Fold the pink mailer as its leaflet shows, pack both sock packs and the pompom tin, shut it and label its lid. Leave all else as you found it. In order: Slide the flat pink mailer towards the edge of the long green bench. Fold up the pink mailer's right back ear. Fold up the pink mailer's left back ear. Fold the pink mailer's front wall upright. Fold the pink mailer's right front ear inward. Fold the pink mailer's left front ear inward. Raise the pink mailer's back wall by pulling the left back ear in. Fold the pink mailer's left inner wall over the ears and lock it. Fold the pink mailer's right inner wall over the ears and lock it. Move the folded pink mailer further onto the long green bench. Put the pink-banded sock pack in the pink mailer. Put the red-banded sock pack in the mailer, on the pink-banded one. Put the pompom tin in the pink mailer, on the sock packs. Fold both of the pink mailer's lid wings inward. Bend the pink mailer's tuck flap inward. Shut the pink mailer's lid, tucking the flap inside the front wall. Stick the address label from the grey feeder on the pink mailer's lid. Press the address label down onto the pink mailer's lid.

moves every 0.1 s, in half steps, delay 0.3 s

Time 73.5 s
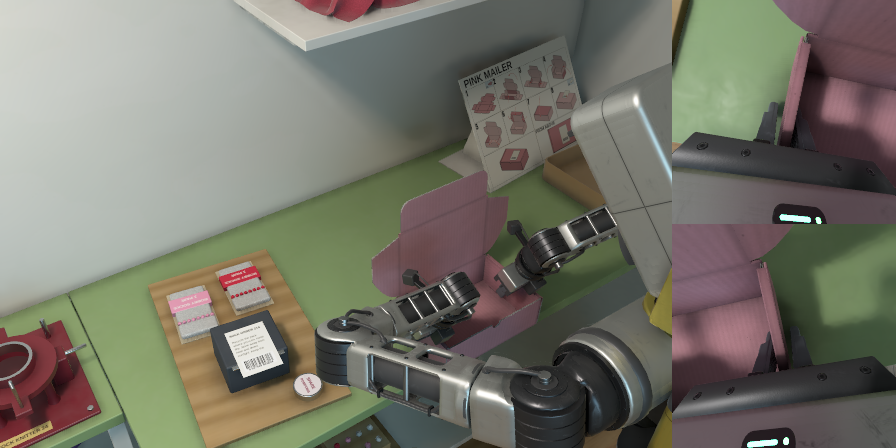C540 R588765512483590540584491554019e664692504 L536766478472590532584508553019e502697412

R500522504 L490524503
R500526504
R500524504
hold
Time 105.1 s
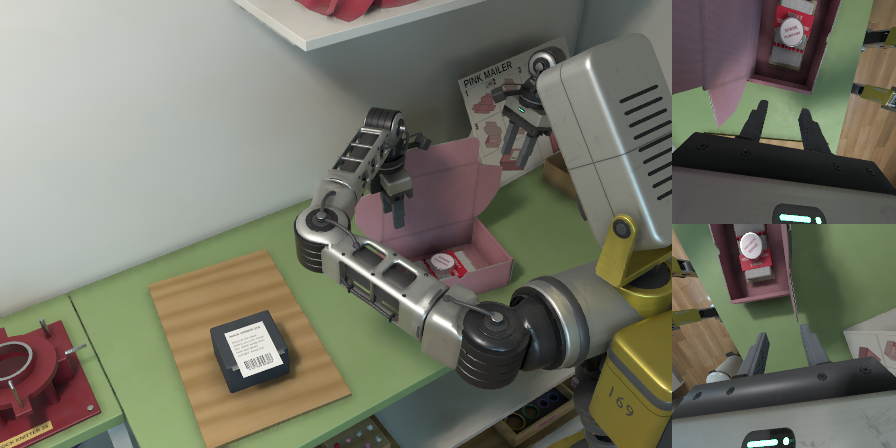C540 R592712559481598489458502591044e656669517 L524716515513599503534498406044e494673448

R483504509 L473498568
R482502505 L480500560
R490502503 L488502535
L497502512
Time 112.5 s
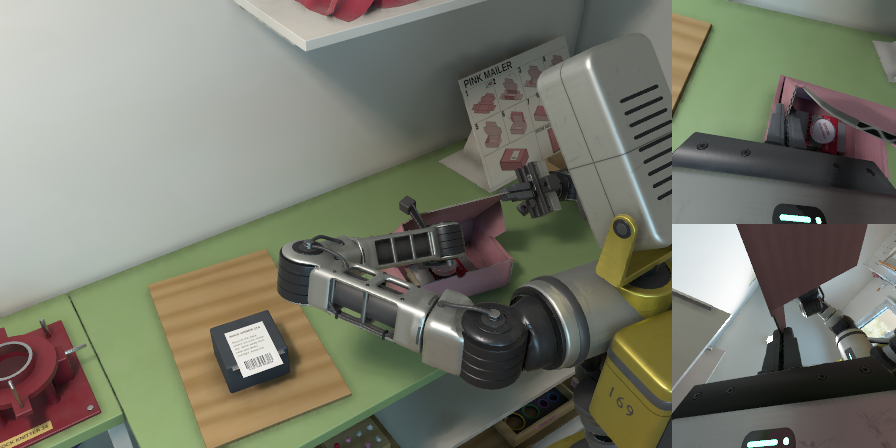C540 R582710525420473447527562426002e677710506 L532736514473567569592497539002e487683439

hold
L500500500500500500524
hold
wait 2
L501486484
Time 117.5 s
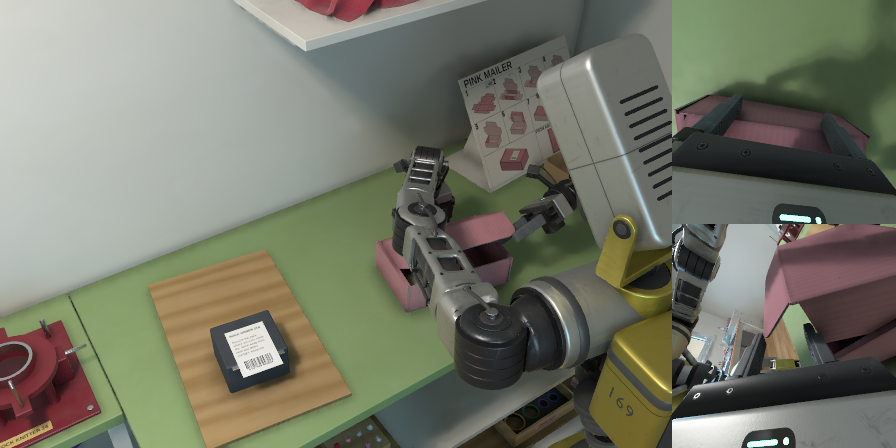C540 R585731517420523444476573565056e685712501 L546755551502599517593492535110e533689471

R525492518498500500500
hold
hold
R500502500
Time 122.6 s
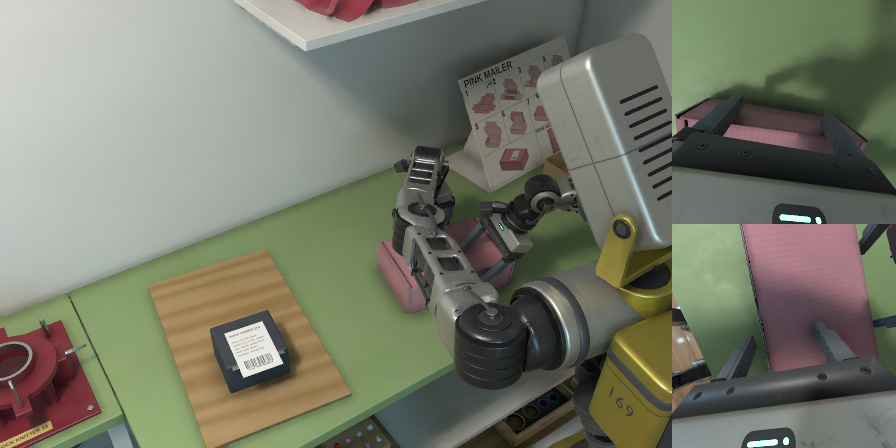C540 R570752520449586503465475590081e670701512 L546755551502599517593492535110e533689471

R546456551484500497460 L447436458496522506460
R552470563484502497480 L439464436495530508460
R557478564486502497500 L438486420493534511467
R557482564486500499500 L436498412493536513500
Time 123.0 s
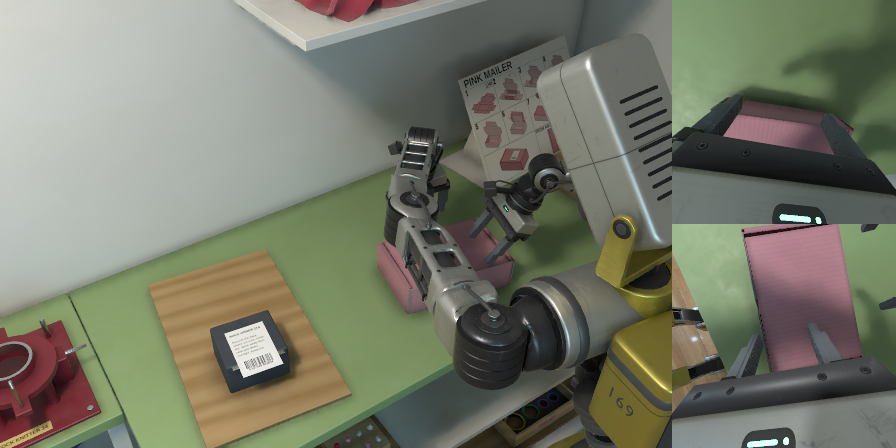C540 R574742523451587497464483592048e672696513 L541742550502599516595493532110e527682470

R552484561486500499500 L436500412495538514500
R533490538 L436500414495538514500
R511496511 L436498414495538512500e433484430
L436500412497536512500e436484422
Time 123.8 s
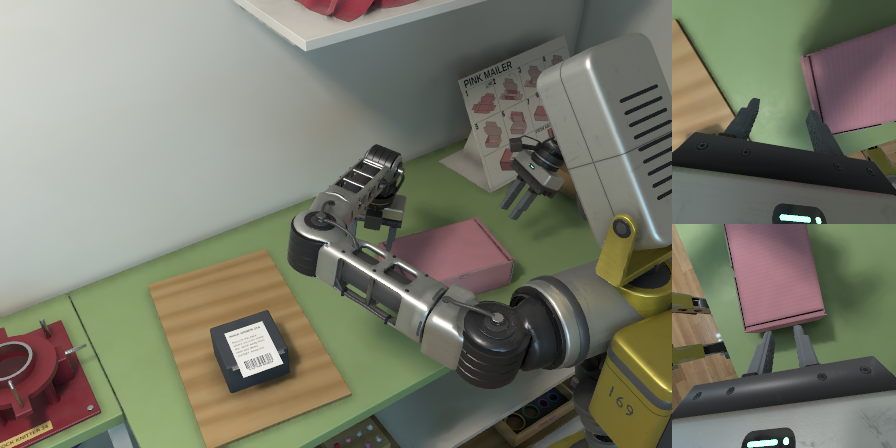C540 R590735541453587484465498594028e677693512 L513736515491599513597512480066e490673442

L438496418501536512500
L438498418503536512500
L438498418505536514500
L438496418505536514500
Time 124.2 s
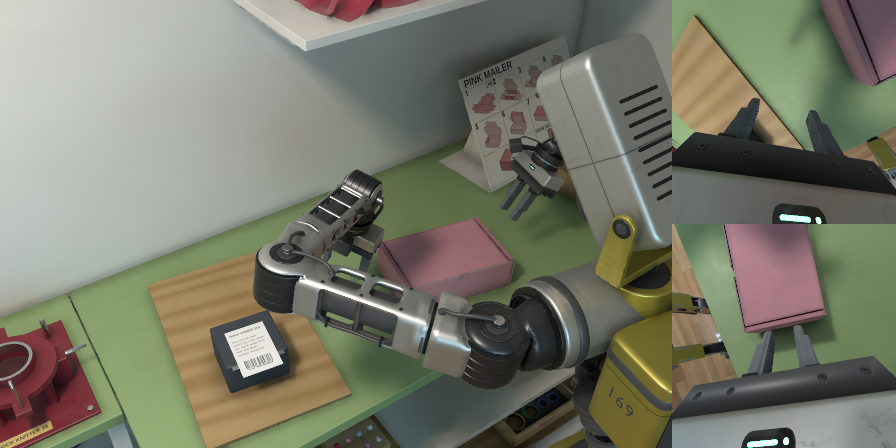C540 R590735541453587484465498594028e677693512 L499735497484597517586522454066e479672422

L438496420505536512500
L438496420507536512500
L438496420507536510500
L438496420507532510500
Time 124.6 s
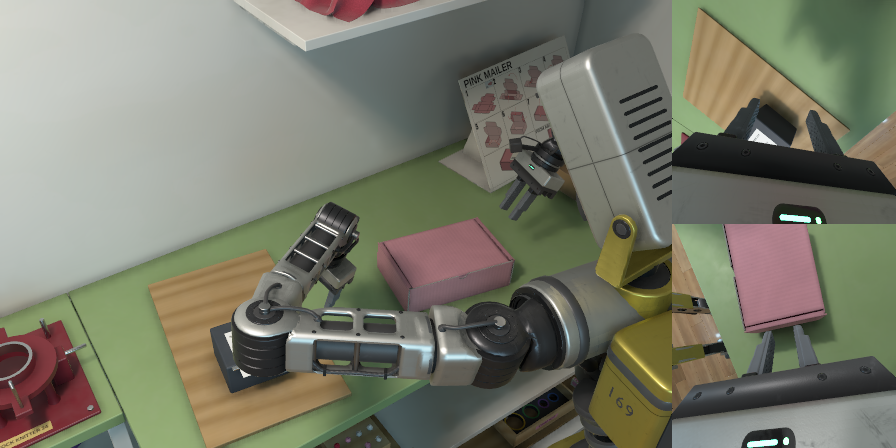C540 R590735541453587484465498594028e677693512 L488735481481595524570531435066e476675396

L440500420507526508500
L449520427502514504500e541524427
L458536443
L476526470
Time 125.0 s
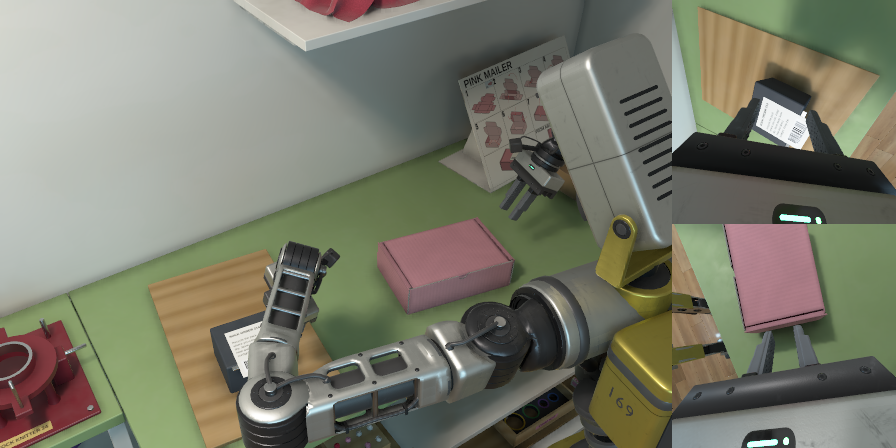C540 R590735541453587484465498594028e677693512 L472733461481591536545541420066e482680369

L493510488500500500500
hold
L500500500
hold
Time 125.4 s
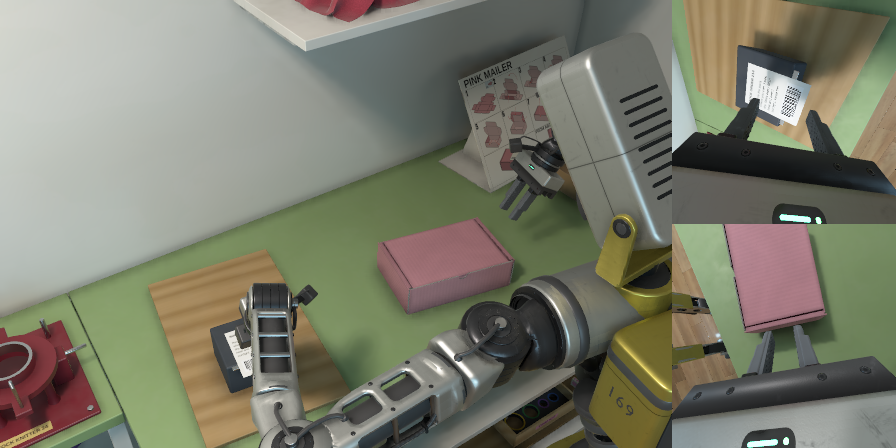C540 R590735541453587484465498594028e677693512 L463738449482591538539542418066e488684357

hold
L500516506500502500500
L499536510502502502500
L493552519
L490556523
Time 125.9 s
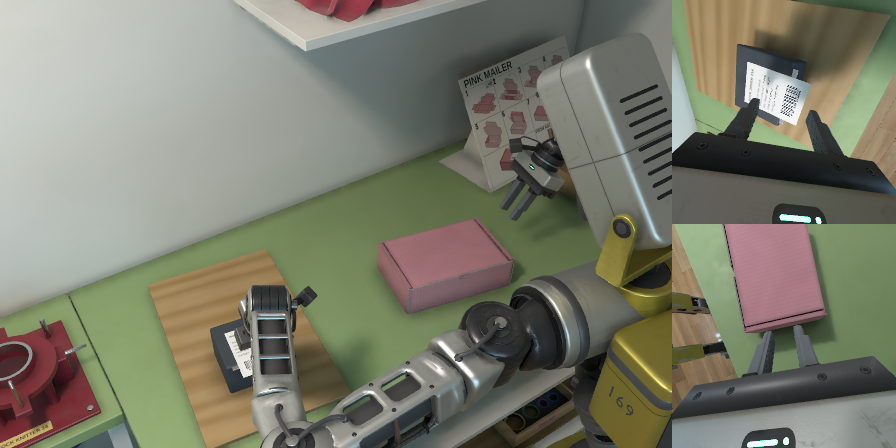C540 R590735541453587484465498594028e677693512 L463738449482591539539543418066e489684357

L493534517
L498504506
L500486500
L500480500
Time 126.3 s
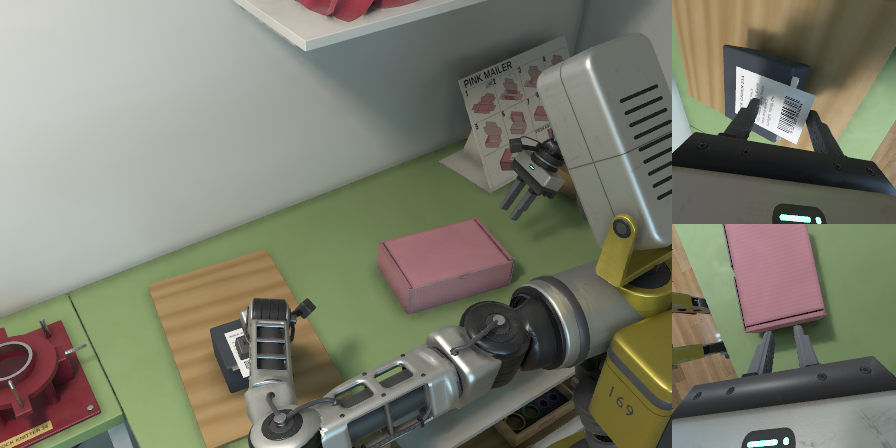C540 R590735541453587484465498594028e677693512 L462750453482590539538543418066e486683362

L498476502
L498476504
L498480504
L500486500500502500492
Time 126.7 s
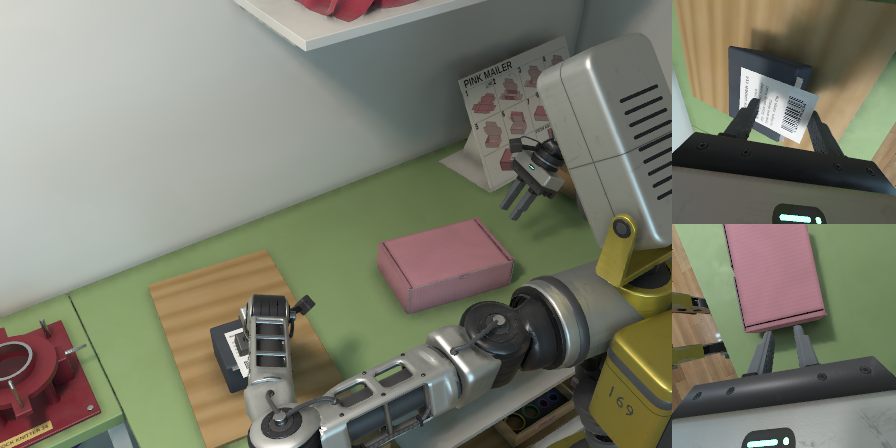C540 R590735541453587484465498594028e677693512 L462747453482590539538544418066e485682362

L502492494
L503496492502500502480
L507504485
L507506485500500500481
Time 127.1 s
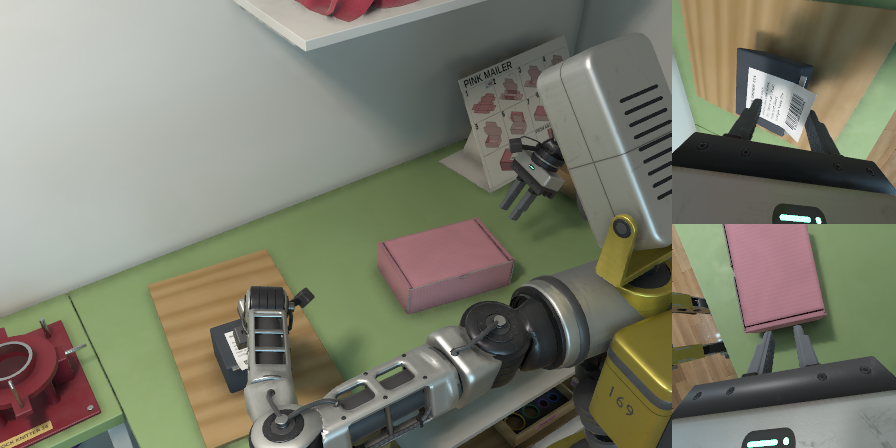C540 R590735541453587484465498594028e677693512 L462743453482590540537544418058e486682362

L507506483
L507506483500500500480e513510481
L505504488
hold
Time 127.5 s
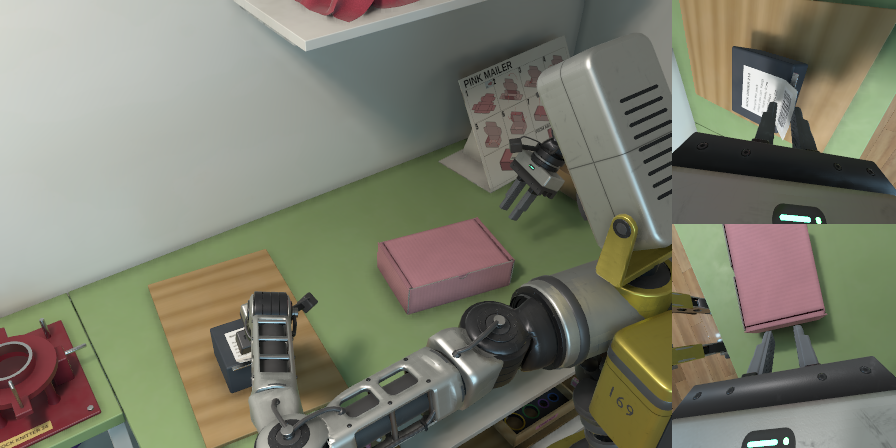C540 R590735541453587484465498594028e677693512 L463743450482590540537544418021e487683359

hold
hold
hold
L502506494
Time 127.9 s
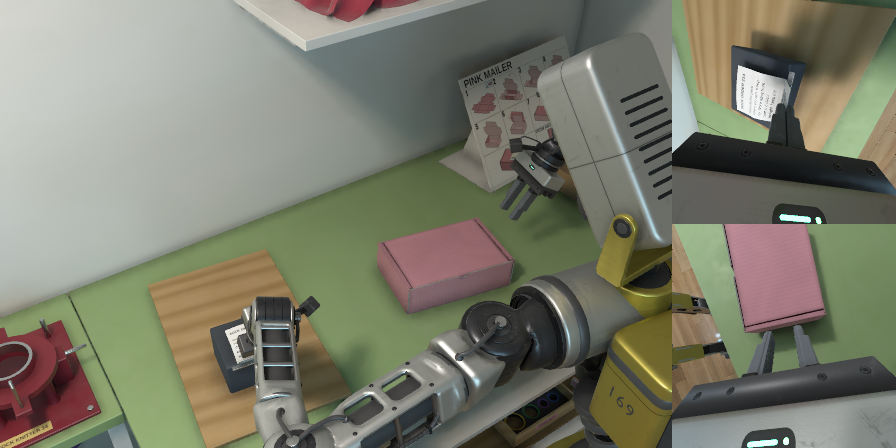C540 R590735541453587484465498594028e677693512 L464742449481589542537546419001e489684356

L502484498492500495500
L500460502487500493500
L495442510488500495500
L493440515488500495500
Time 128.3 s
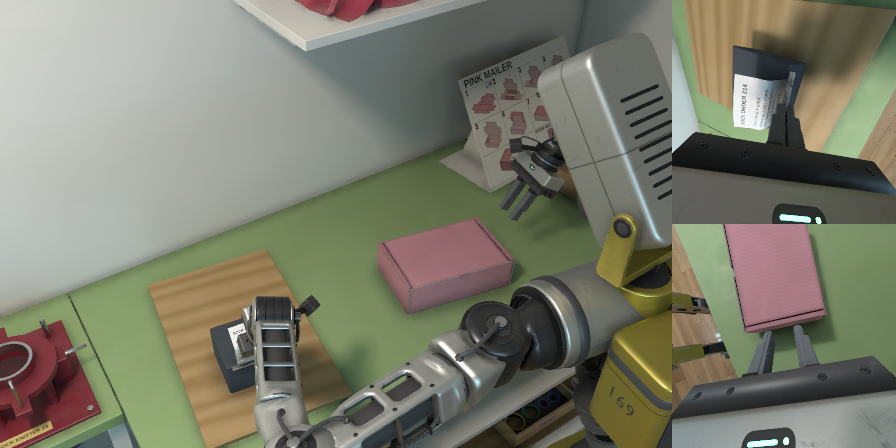C540 R590735541453587484465498594028e677693512 L464742449481589541537545419000e489684356

L491442519488500495500
L491442521490500495500
L492444523490500495500
L491448521490500495500
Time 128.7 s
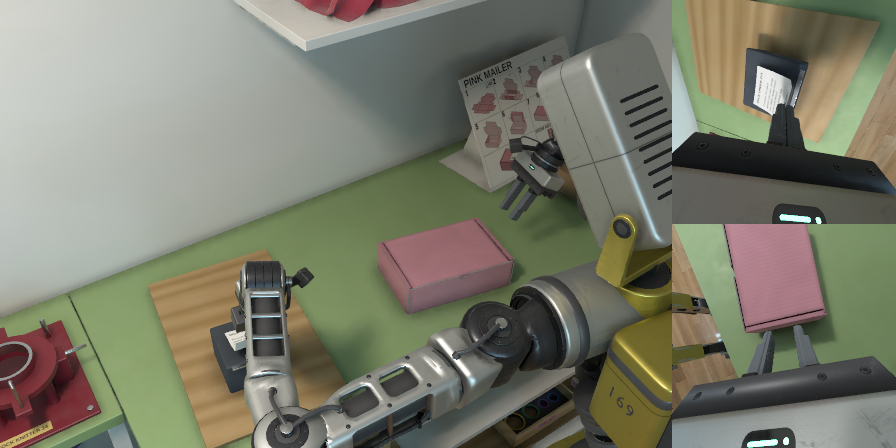C540 R590735541453587484465498594028e677693512 L463731450485593534539537416000e486683361

L495468512
L498490504498500500500
hold
hold
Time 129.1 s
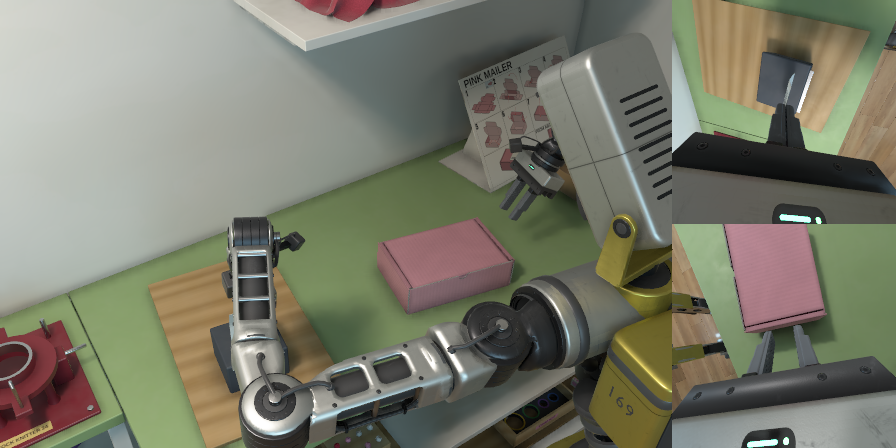C540 R590735541453587484465498594028e677693512 L461718455489596526540528413000e481679371

hold
hold
L498502500
hold
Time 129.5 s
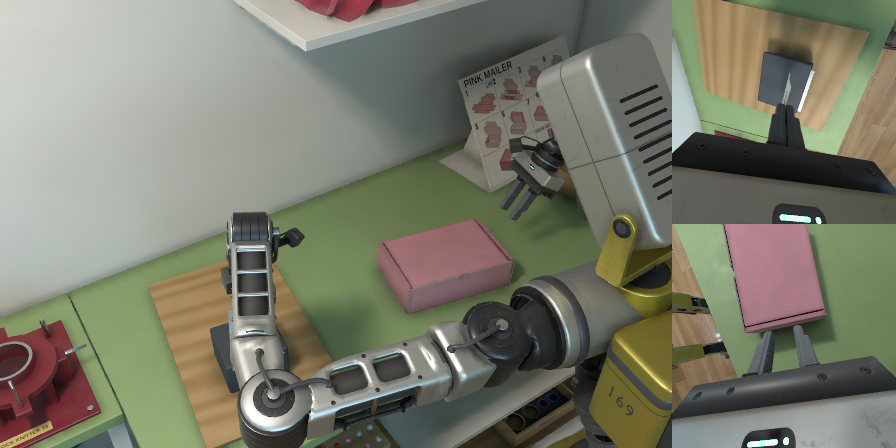C540 R590735541453587484465498594028e677693512 L461718456489596525540528413000e480679372

hold
hold
L530500532
L561500566
L574500581
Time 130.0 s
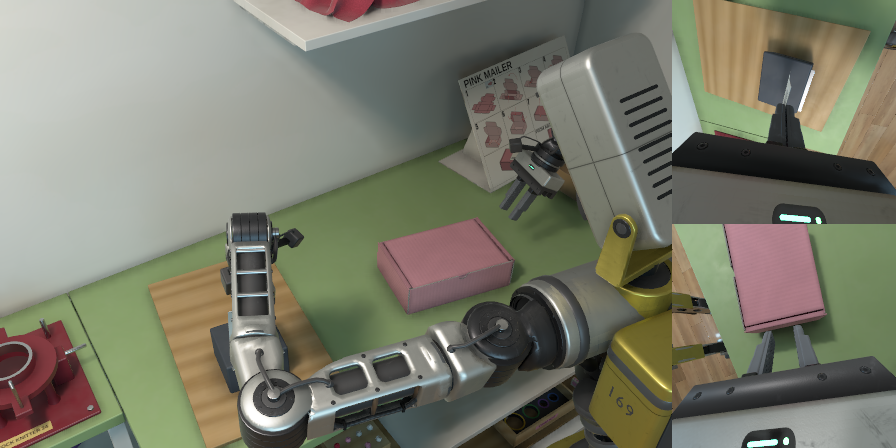C540 R590735541453587484465498594028e677693512 L461718456488596525540528413000e480679372

L574500579
L572500577502500500500e489474577
L572500579506500502500e493474575
L576498577512502505500e499480572
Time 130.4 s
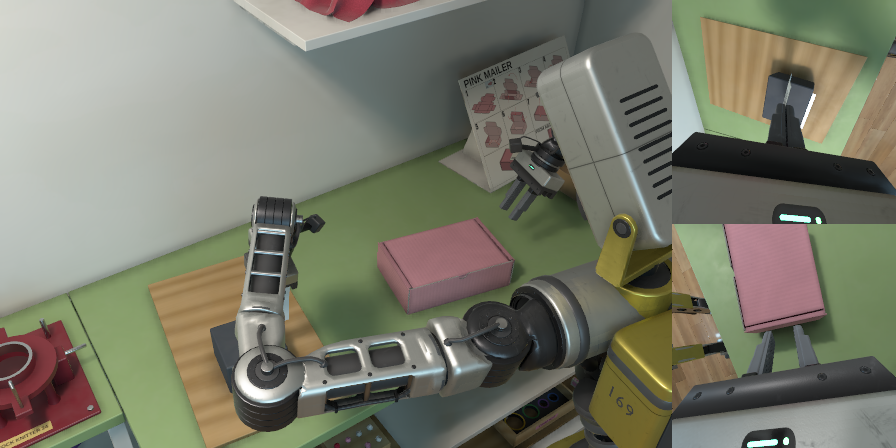C540 R590735541453587484465498594028e677693512 L471718467488596525540528413000e477676382

L579502573517502507500e503484568
L585502564519502509500
L590504558521502509500
L592504554521502507500
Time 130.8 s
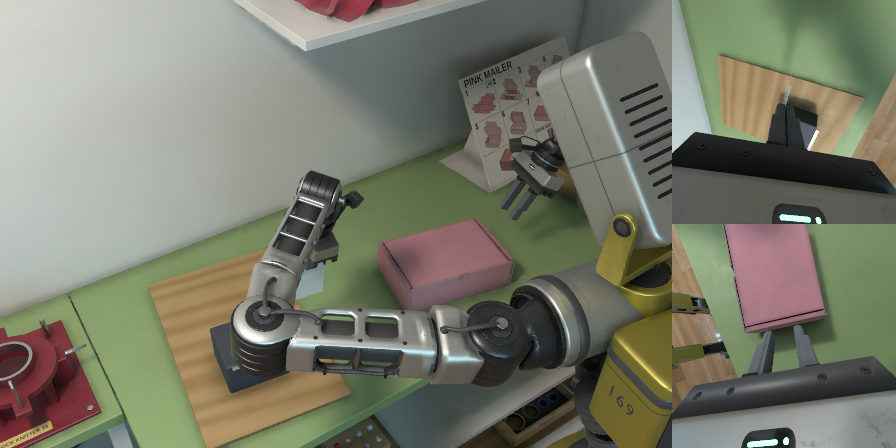C540 R590735541453587484465498594028e677693512 L487718484487595529539532414000e476671399

L592504552519504507500
L594506550519504509500
L594504550521502509500e532492586
L594504550521502507500e540492587
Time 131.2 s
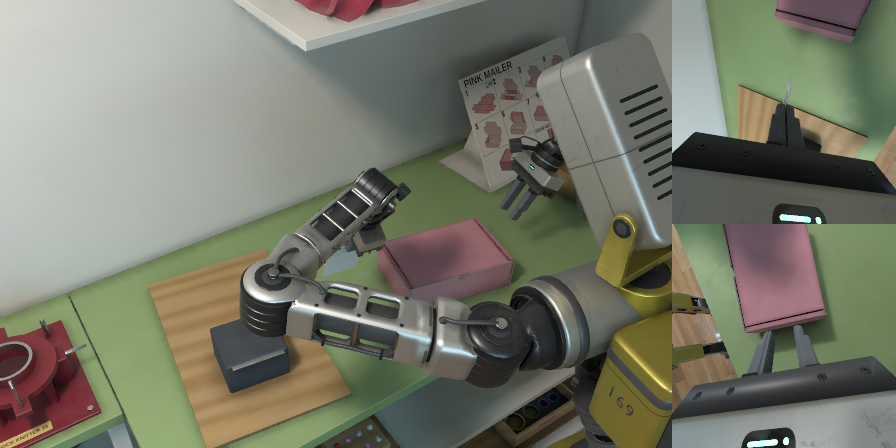C540 R590735541453587484465498594028e677693512 L507719498481588543536547419000e478669414

L594504550519502507500
L594506550519502507500
L594504550521502509500
L594504550521502509500
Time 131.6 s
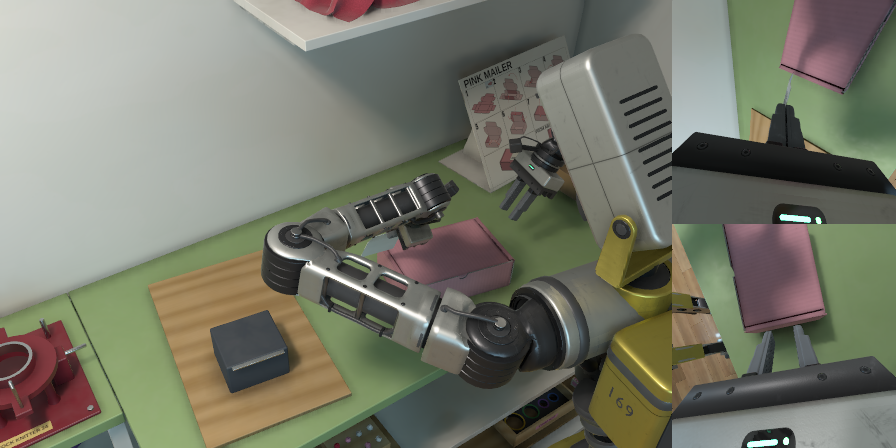C540 R590735541453587484465498594028e677693512 L527720509477580556530560426000e484668433

L592508548519502507500
L581524542516502505500
L564542534514502505500
L535548518508502503500
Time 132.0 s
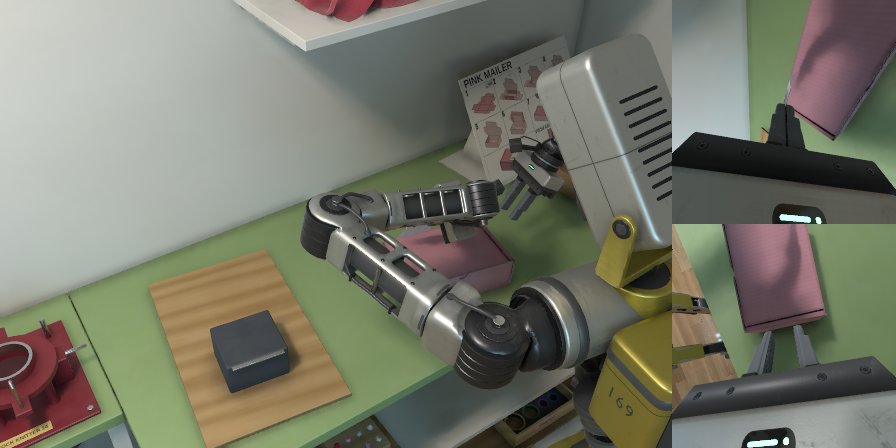C540 R590735541453587484465498594028e677693512 L548721520473569567526572435000e499670452

L512544503
L503542488
L506540477e506514506
L510542473e506516504
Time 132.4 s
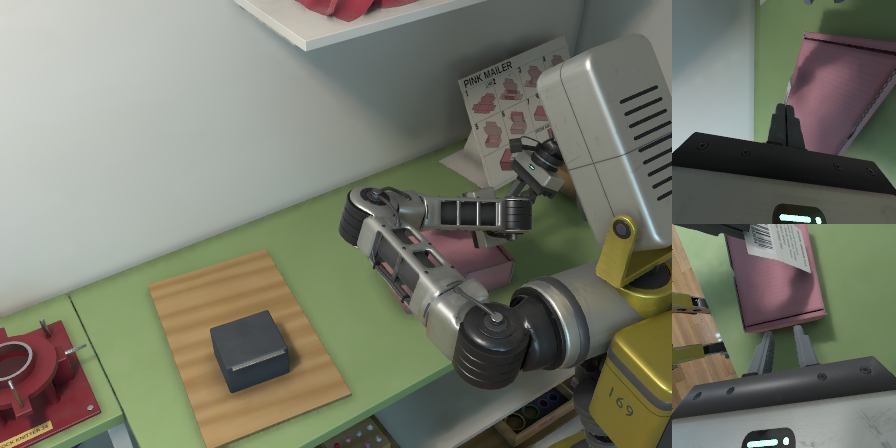C540 R590735541453587484465498594028e677693512 L562727527472562573522579442000e512676463

R494502498 L508544475
R453508493 L507546481
R413514488 L503540488
R393518485e411502520 L502526494
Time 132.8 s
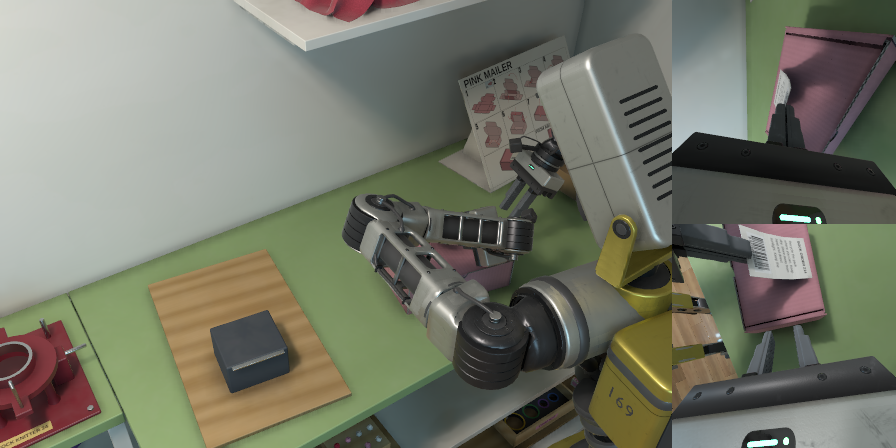C540 R590735541453587484465498594028e677693512 L564738523472561574522579443000e513680464

R395520485 L500508498
R407536486
R425554487
R457550493
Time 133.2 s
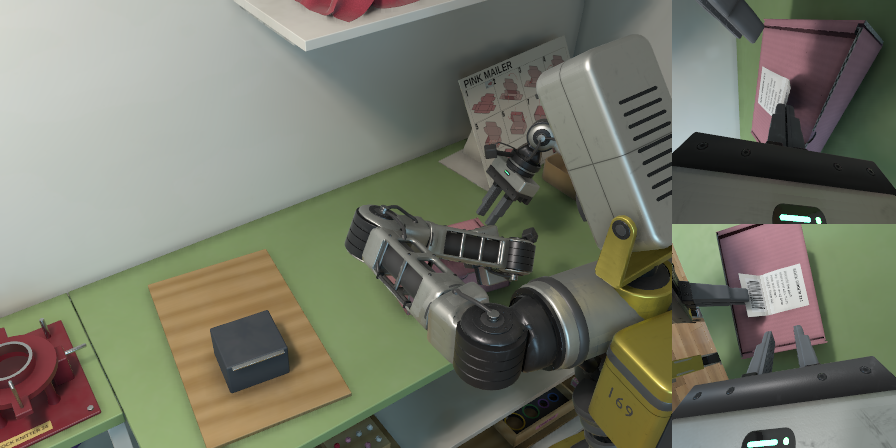C540 R577737539453587484465499594028e664694515 L564746520472562574522579443000e514685464

R488536497
R500518500
hold
hold
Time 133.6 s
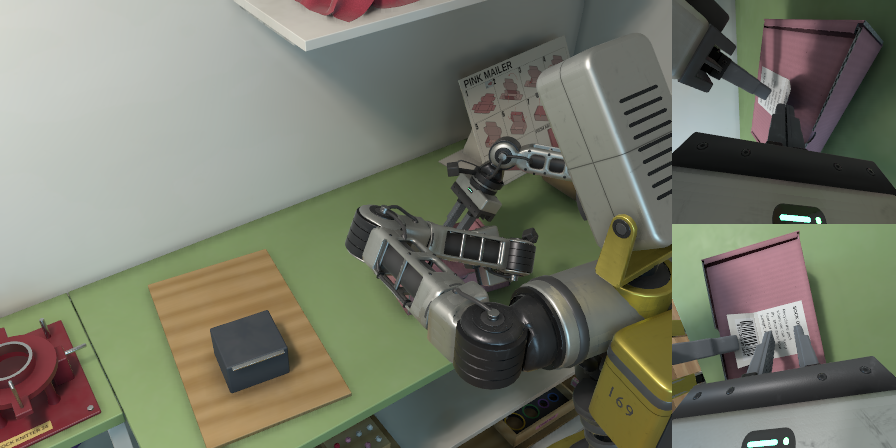C540 R558747536453587484465499594028e650698515 L565746520472561574522579443000e515685464

L500500500500500500516
L502496498
L509482479
L511462461498500498500
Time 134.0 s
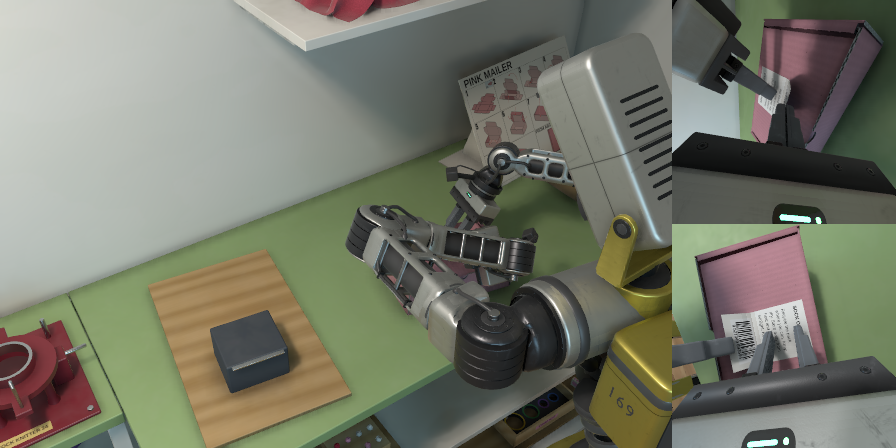C540 R558749536453587484465498594028e650699515 L565746520472561574522579443000e515685464

L491450463487502493500
R502504500 L468448470477502486500
R504494498 L444460474473502480500
R505486490498500498518 L428474475470502478540
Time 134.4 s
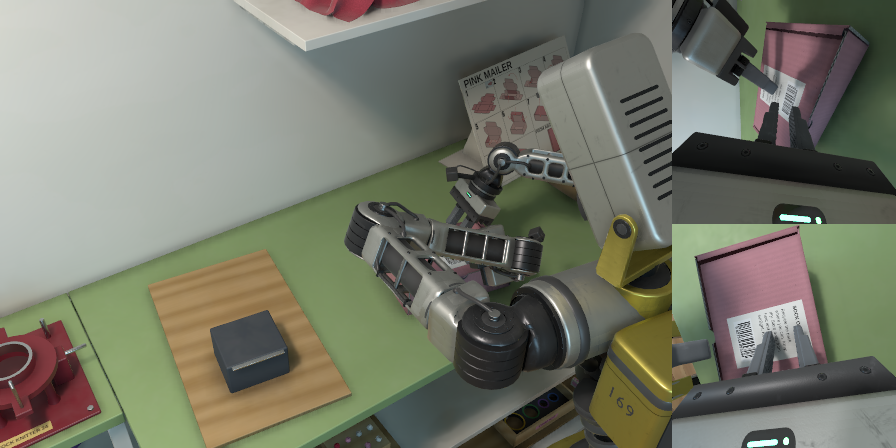C540 R558749536452587484465498594028e650699515 L566740514473563573523578441016e514683464

R510486473 L422484475470504478540
R515496461500500500500 L422488475473504480540
R512510471 L422488475473502480514
R503518490 L420488475471502480500
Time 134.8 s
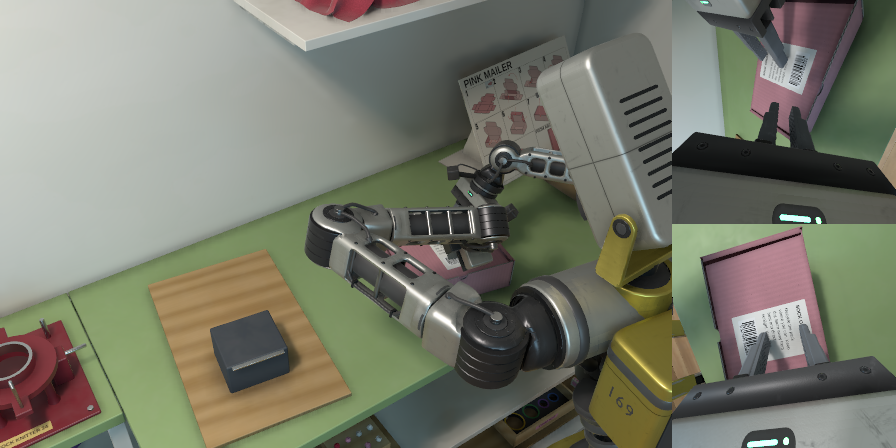C540 R559747534453587484465499594046e651698515 L553732509485580558532560426030e498676452

R500514500 L420488475471502480500
R500504500 L428488475475504482500
R502494496 L457492485483502487500
R503484490500500500482 L486498495
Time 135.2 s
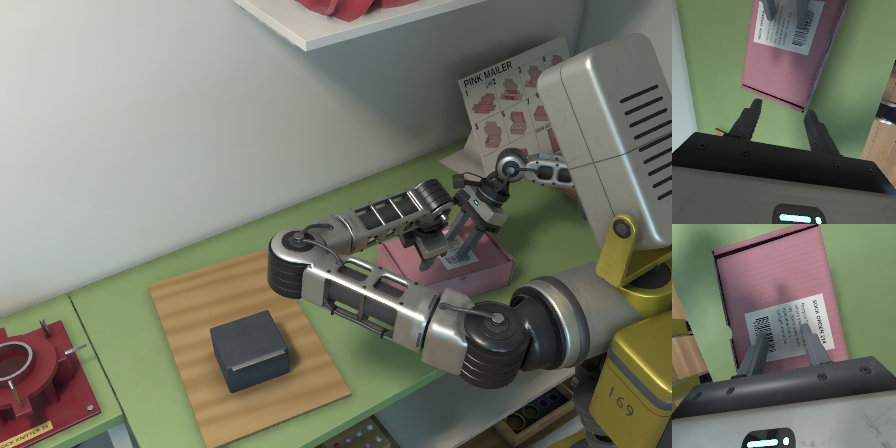C540 R561749530453587484465498594046e655699515 L536730503499592540538537415060e484673434

R510486475
R515496461
R510512471
R503520490
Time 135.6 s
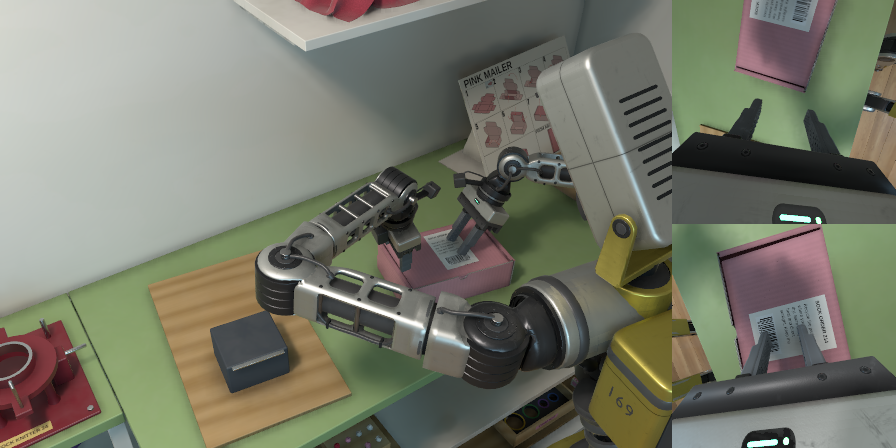C540 R561748528453587484465498594038e656699515 L528728500507595530539525411060e481674426

R502516500
hold
hold
hold
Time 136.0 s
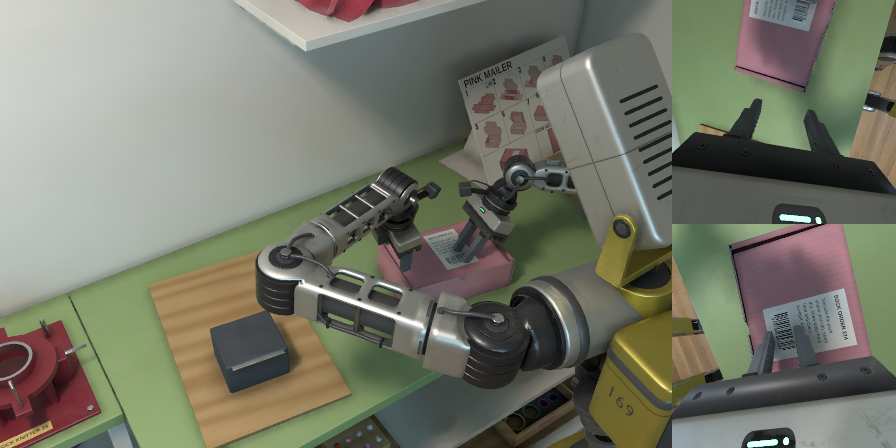C540 R563749523453587484465498594028e659700514 L528728500507595530539525412060e481674426

R510462505500500500532
R525422512
R548414525
R568432533
R579442539
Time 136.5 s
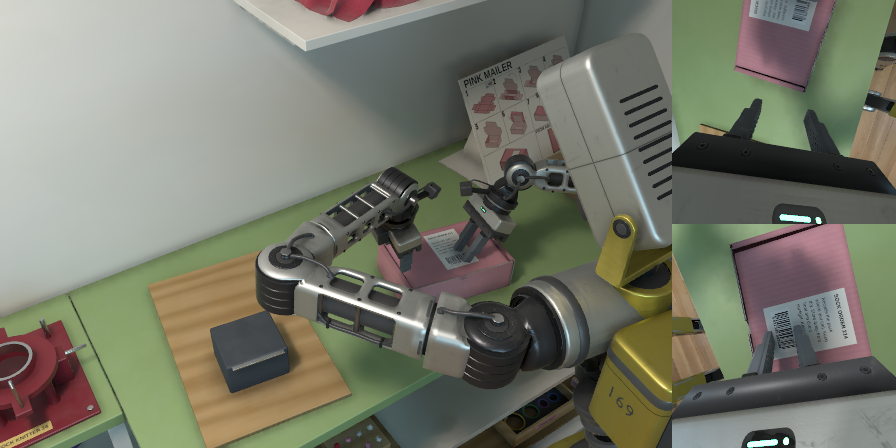C540 R564747523453587484465498594028e660699514 L528729500507595530539525412060e481674426

R575450537
R546470521
R515490507
hold
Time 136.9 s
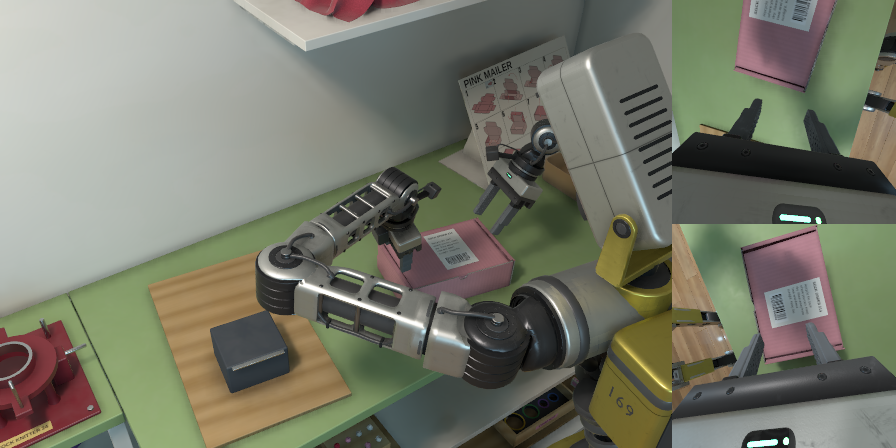C540 R578730530452587484465498594060e671691514 L528729500507595530539525412060e481674426

hold
hold
hold
hold
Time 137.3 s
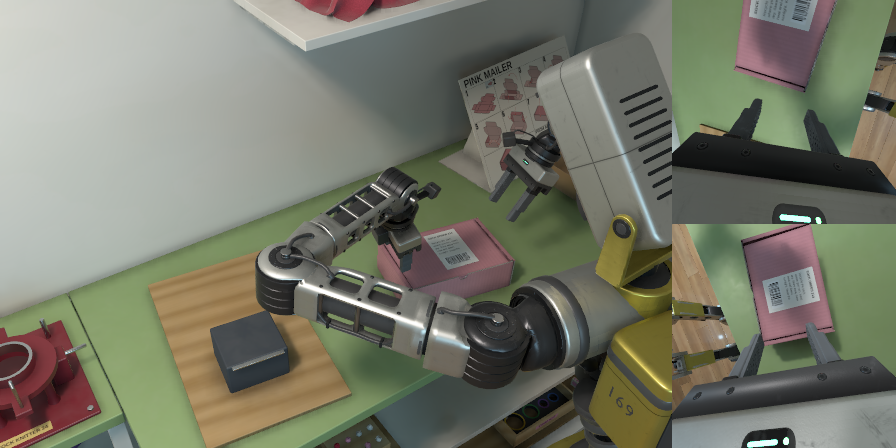C540 R584726533452586484465498594060e675690513 L528729500507595530539525412060e481674426

hold
hold
hold
hold
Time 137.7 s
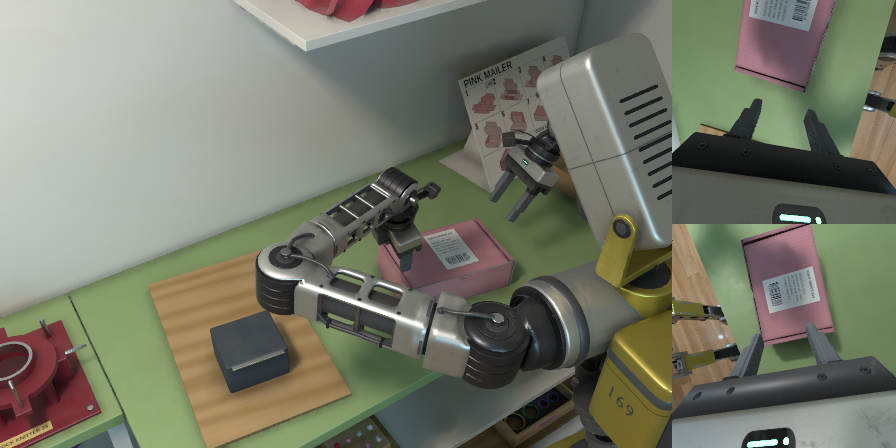C540 R584726533452587484465498594060e675690513 L528728500507595530539525412060e481674426

hold
hold
hold
hold
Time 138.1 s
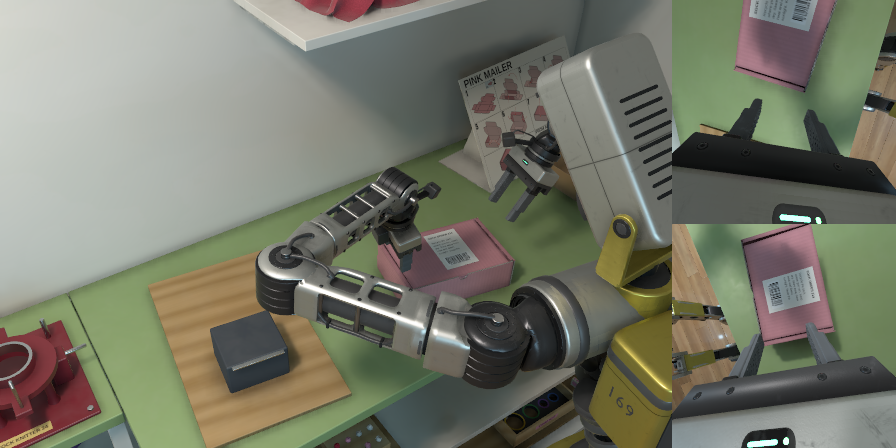C540 R584726533452587484465498594060e675690513 L528728500507595530539525412060e481674426

done
